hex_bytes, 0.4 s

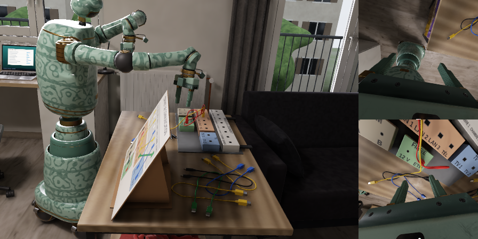R 42 444 1374, -11 99 -13, 75 0 -66, 55. L -248 342 1661, 0 100 0, 3 0 -100, 110. Base. Camera 582, 2 36 93, 100 -6 0

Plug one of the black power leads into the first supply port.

63284290675759D58B80A800800800800800800000800800800
